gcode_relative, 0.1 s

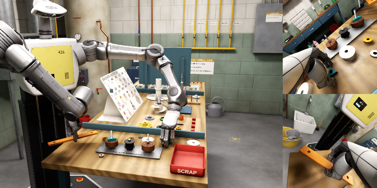R 425 -79 854, 0 0 -100, -98 20 0, 23, tips 15 31 134, 26 69 135, 7 70 135, -11 47 60. L 671 269 796, 0 0 -100, -44 90 0, 43, tips 14 -21 134, 26 -80 136, 7 -80 136, -11 -44 69. Base. Camera 1366 -557 1324, -70 67 -26, 69 72 -1

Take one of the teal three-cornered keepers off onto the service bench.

T1 G91 G1 X0.0 Y0.0 Z0.0 A0.0 B0.0 C0.0 S8.1
T2 G91 G1 X0.0 Y0.0 Z6.0 A0.0 B0.0 C0.0 S43.4
